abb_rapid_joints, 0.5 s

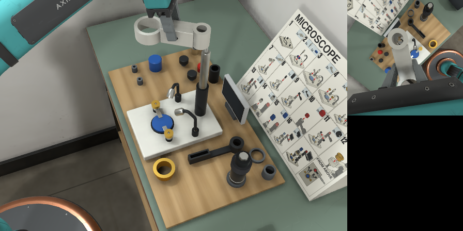R joints -34 -1 79 -10 95 -125, 569 302 354, 19 -7 -98, -37 -93 -1, 36. Camera 488 -284 864, 8 57 -82, 99 -14 -1
MoveAbsJ [-34.4,-1.0,78.8,-9.7,95.0,-125.3], vmax, fine, tool0;
g_MoveTo 35.9;

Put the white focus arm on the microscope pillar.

MoveAbsJ [-29.3,-3.0,82.4,-3.2,88.9,-163.9], vmax, fine, tool0;
g_MoveTo 0.0;
